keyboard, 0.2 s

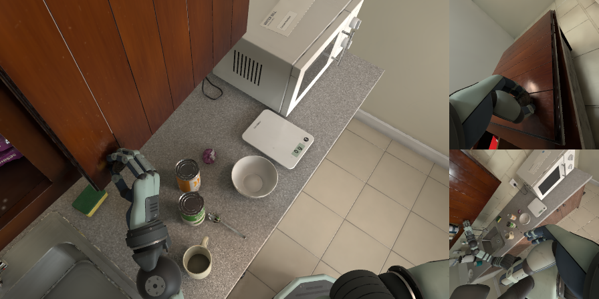R 549 300 273, -82 23 -52, -20 74 64, 81, tips 13 -10 103, 18 89 104, 3 90 105, -11 90 102. L -172 497 253, -76 -2 64, -52 62 -59, 16, tips 13 -27 102, 15 -57 105, 2 -54 105, -10 -51 102. Camera 1020, 2 87 49, 100 -2 0

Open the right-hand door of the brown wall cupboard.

L> d28 s14 k1 q1 j2 x15 thumb 0 2 2 index 1 -1 1
